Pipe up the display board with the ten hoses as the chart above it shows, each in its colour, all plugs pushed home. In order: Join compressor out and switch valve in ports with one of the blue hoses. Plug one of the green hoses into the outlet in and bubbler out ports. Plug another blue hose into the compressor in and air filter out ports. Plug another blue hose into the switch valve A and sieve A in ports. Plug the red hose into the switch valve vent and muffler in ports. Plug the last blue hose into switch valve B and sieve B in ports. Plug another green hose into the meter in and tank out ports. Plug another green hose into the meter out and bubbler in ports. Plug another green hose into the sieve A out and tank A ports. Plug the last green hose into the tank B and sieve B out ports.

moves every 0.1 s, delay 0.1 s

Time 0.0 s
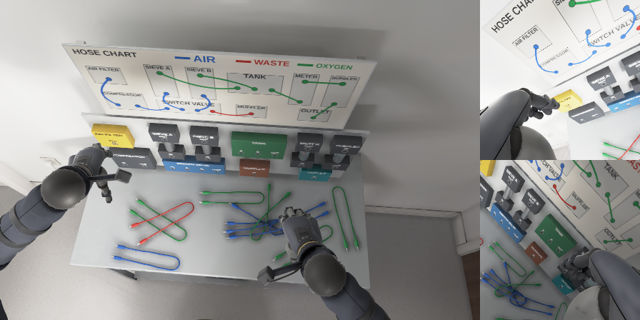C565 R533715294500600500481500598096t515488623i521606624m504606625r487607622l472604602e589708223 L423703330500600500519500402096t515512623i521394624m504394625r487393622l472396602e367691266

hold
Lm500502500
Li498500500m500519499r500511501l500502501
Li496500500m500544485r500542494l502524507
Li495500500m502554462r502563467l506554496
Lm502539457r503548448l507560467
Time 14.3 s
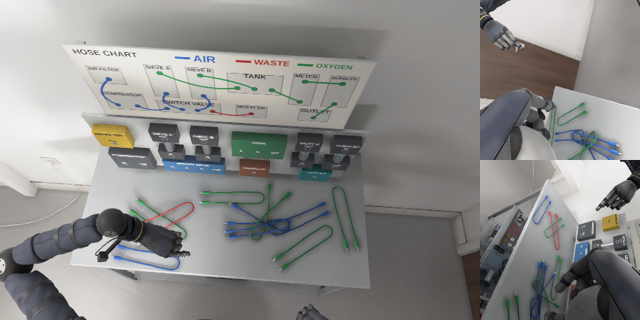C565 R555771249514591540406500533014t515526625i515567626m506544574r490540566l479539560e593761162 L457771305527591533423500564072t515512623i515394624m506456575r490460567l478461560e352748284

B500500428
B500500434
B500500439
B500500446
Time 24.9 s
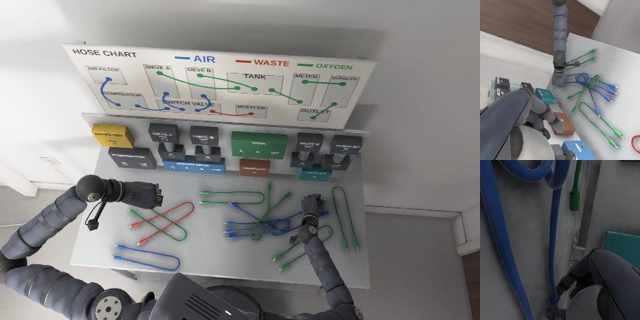C565 R586861365571559539452499588004t515534625i515561627m506544574r490540566l479539560e589810253 L434771339512591541404500529014t515474625i515433625m506456574r490460566l479461560e347748283

Rt501506498i502489497
R501499499t502518493i504478491m500500498r500500498l500500498
R501494500t504529486i506469484m500500497r500500497
R500485500t505531486i506472485m500500497r500500497l501500497
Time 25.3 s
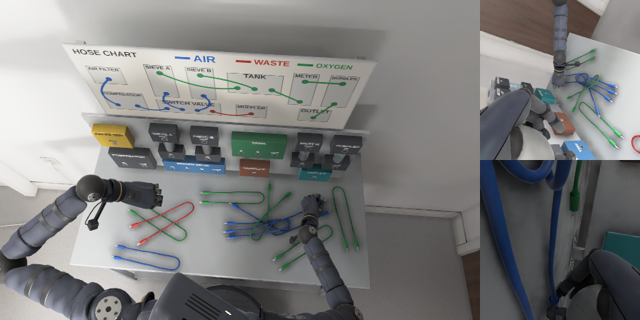C565 R586861365571559539452499588002t514533625i516557627m506544574r490540566l479539559e589810252 L434771339512591541404500529014t515474625i515433625m506456574r490460566l479461560e348748283

R500476500t503522492i503480492m500500497r500500497
R500466500500500499500t503515495i503485494m500500497r500500497l501501497e515485502
R499457500i503484494m500500497r500500497e518482503
R496449498501497499500m500500497r500500497l500500498e520478502
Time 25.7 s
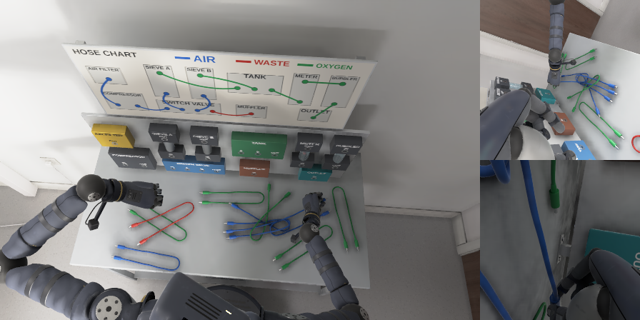C565 R586851365571558539452500588001t514535624i516558626m506544569r490540562l479540556e594806253 L435771339512591541404500529014t515474625i515433625m506456574r490460566l479461560e348748283

R491444496501494499500t503516494i503482493m500500497r500500497l500500498
R484440494499489500500m500500497l500500498
R477438491498485501500t503520493i503479491m500500497r499501498l500501498
R471437488498481501500t503522491i502476489
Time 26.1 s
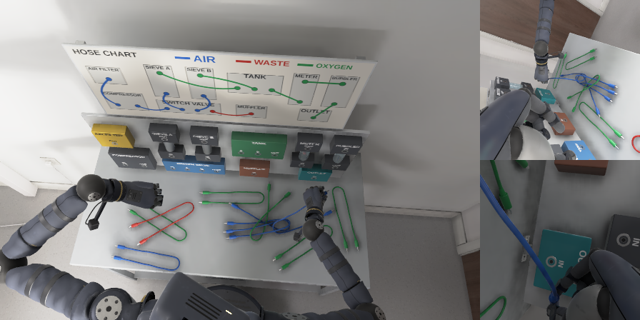C565 R581824363567558547442500581001t515535624i519558627m506544565r491540558l479540553e606791253 L435771339512591540404500529014t515474625i515433625m506456574r490460566l479461560e348748283

R467437487497478502500t504525490i498474487m500501498r500501499l500501499
R465438487496476502500t509526489i497472485r500502499
R465438488496476502500t512528487i504469484l500501499
R465438488497477501500i505471485
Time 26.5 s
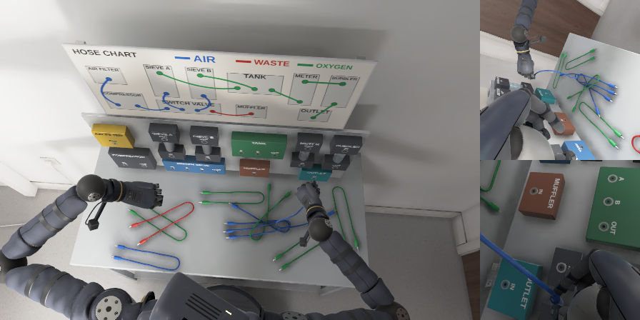C565 R566798358547561563419502559000t512537623i517555625m506545563r490542557l478541551e614774254 L435771339512591541404500529014t515474625i515433625m506456574r490460566l479461560e348748283

R464437489498478501500t510530486i505472486r500501499
R464437490499478500500t506530486
R464438490500478500500t502529487i506471485
R463438491502479500500t498526487i506470484
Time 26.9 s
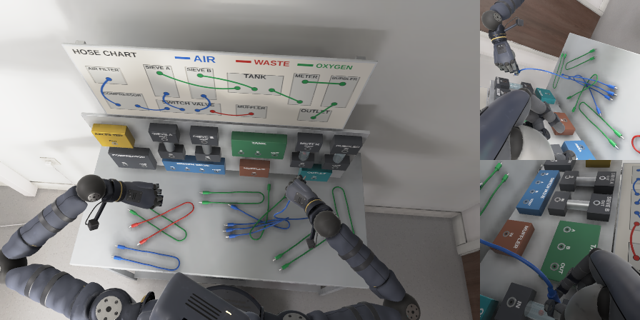C565 R550771353525563574405504529000t522539623i516556626m506545563r490543556l478542551e614766264 L435771339512591541404500529014t515474625i515433625m506456574r490460566l479461560e348748283

R463438492503480500500
R463439492505481500500t496525488
R462440493508482500500
R461441495512484501500t495526488
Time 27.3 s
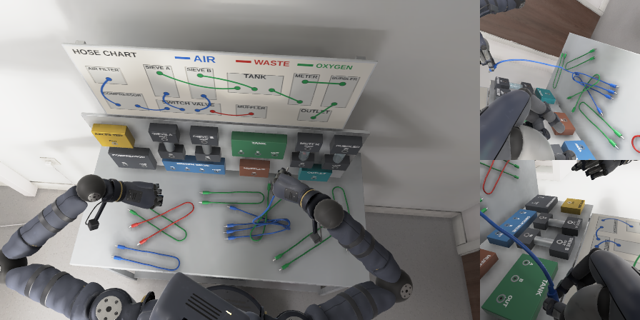C565 R533745349503558582400504501000t523538623i516557626m506545563r490543556l478542551e607760282 L435771339512591541404500529014t515474625i515433625m506456574r490460566l479461560e348748283

R461442496516486502500
R461444497520489504500
R461446498523491506500t494527487i507468483
R463453500524493507500
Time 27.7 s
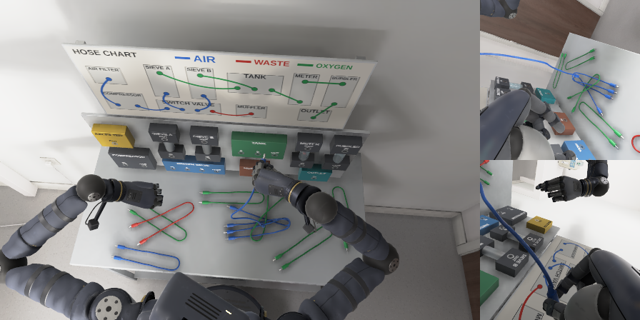C565 R515719348484535592402503483000t523538624i516557626m506545563r490543556l478542551e598754296 L435771339512591541404500529014t515474625i515433625m506456574r490460566l479461560e348748283

R468461501523496507500t493527487
R477472501518498505500
R485483501513499504500
R493492501507499502500t496525489i506470485
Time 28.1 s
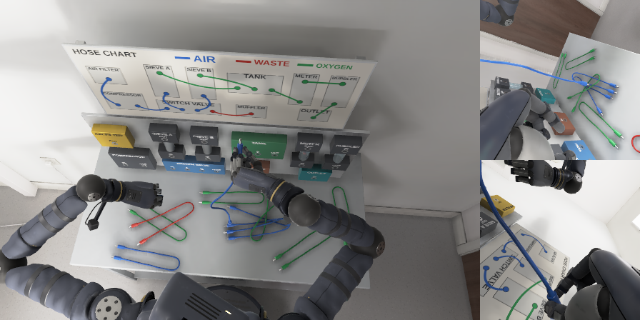C565 R503703349478506597403500478000t518536624i516557626m506545563r490543556l478542551e591753303 L434771339512591541404500529014t515474625i515433625m506456574r490460566l479461560e348748283

Rt496518493i504478490
Rt498514496i503483494
Rt501514496
Rt504515495i501484494
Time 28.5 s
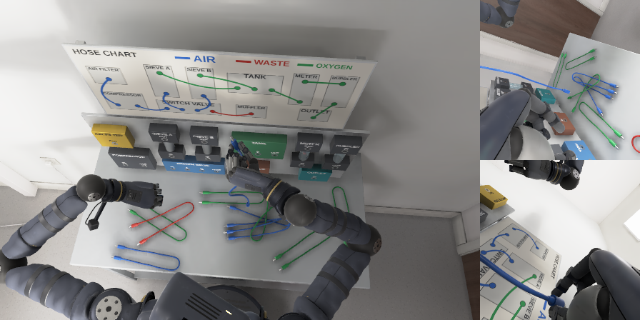C565 R502701349477501597403500477002t511534624i517557626m506545563r490543556l478542551e591754303 L435771339512591541404500529014t515474625i515433625m506456574r490460566l479461560e348748283

hold
hold
hold
hold
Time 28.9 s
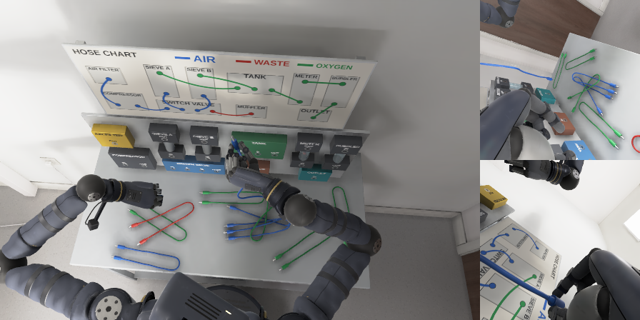C565 R501701349477501597403500477002t512534624i516557626m506545563r490543556l478542551e591754303 L434771339512591540404500529014t515474625i515433625m506456574r490460566l479461560e348748283

hold
Rt504516495
hold
hold
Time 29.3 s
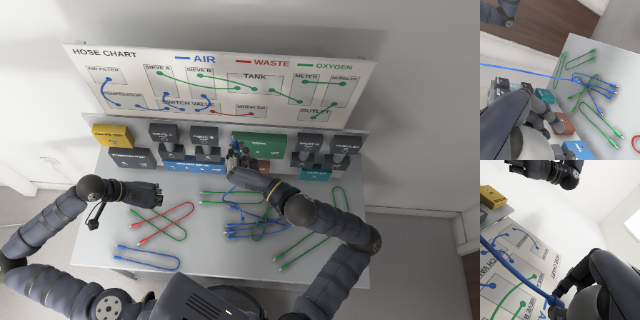C565 R501701349477502597403500477002t514534624i516557626m506545563r490543556l478542551e591754303 L435771339512591541404500529014t515474625i515433625m506456574r490460566l479461560e347748283

hold
hold
hold
hold
